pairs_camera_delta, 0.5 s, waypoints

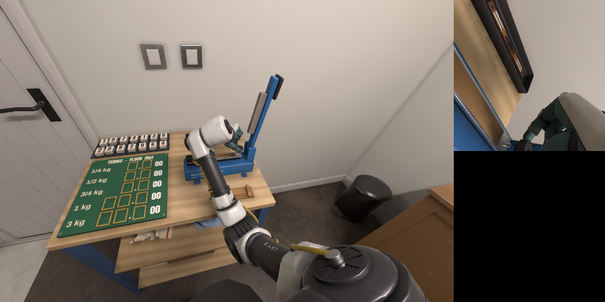R 45 -15 675, 55 51 66, -23 -66 71, 13, tips 15 26 124, 15 62 125, 7 45 63, -10 42 56, -22 41 51. Base. Head -35 37. Camera 555, 5 -74 -67

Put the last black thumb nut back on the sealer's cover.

position x=-4 y=+3 z=+6 rotation rx=-0.1 ry=+0.1 rz=+0.2 grip=-13 thumb thumb_x=+1 thumb_y=+12 thumb_z=-3 index index_x=+2 index_y=-12 index_z=-4 middle middle_x=+0 middle_y=+0 middle_z=+0 ring ring_x=+0 ring_y=+0 ring_z=+0 little little_x=+1 little_y=-1 little_z=+0 | base forward=+0 left=+0 turn_left=+0.0
